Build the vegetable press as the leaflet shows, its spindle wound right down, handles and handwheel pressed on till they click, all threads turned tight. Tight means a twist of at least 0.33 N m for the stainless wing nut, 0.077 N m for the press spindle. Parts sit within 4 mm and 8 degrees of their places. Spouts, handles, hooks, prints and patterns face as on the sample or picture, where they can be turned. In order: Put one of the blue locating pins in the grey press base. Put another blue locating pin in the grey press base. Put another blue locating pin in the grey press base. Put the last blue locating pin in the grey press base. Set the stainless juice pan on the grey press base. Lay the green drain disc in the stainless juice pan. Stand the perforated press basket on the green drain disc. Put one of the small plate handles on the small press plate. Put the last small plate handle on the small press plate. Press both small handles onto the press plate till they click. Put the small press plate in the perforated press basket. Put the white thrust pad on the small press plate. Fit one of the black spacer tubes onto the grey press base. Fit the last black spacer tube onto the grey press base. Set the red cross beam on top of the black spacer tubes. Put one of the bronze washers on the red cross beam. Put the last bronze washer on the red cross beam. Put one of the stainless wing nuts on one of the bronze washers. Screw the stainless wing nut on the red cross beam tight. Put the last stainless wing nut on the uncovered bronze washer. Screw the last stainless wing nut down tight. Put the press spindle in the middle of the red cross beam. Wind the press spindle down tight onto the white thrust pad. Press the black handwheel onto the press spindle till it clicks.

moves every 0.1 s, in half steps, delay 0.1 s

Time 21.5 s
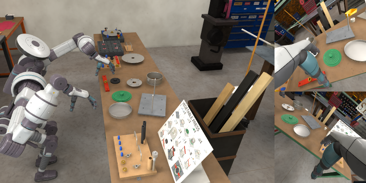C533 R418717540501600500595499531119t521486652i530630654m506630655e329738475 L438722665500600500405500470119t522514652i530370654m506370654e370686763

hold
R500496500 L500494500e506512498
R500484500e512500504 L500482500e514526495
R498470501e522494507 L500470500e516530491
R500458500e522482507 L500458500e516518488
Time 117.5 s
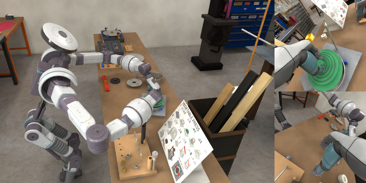C533 R516747561500600500469500595107t521494653i530621655m506621654e455702455 L540760633500600500422500562024t522465653i530420655m506420655e437713727

L498504501
L500506500
L500510500
L500516500
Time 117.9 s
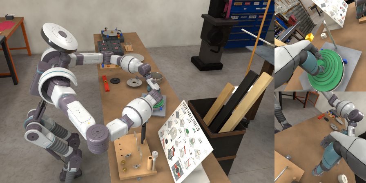C533 R516747561500600500469500595107t521494653i530621655m506621654e455702455 L540762634500600500422500562024t522465653i530420655m506420655e437714728

L498520501
L498520501
L500514500
L499506498
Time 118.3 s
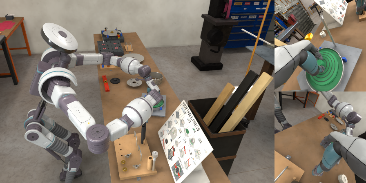C533 R516747561500600500469500595107t521494653i530621655m506621654e455702455 L540766634500600500422500562024t522465653i530420655m506420655e436717727

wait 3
L500502500t501492498i499505499m500503499
L500500500t499500500i500501500m500501500
Lt500501500i500499500m500499500
hold
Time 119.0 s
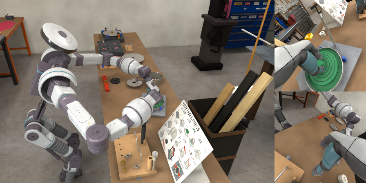C533 R516747561500600500469500595107t521494653i530621655m506621654e455702455 L540767633500600500422500562027t522466653i530419655m506419655e436717727

L500500500t500500499i500499500m500498500
Lt500501500i500499500
Lt500505500i500494500m500494500
Lt500508500i500491499m500493499
Lt500505500i500493500
Li499497500
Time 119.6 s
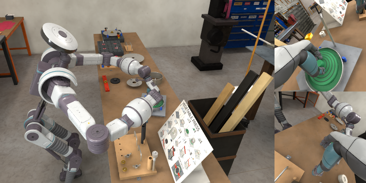C533 R516747561500600500469500595107t521494653i530621655m506621654e455702455 L540767633500600500422500562040t522472653i530412654m506412654e436717727

L500496500
L500480500
L500462500t500497500i500502500m500501500
L500450500t500494500i500506500m500505500
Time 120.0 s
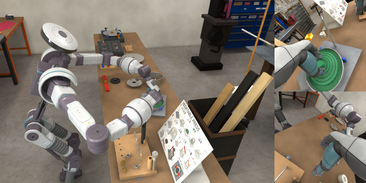C533 R516747561500600500469500595107t521494653i530621655m506621654e455702455 L540764633500600500422500562042t522473653i530411655m506411654e436717727

L496448508500502500500i500505500m500508500e501470509
L485454528501512502500t499496500i500505500m500504500e491468521
L471466550503522505500t499496500i500505500m500504500
L460480568505530507500i500505500m500504500
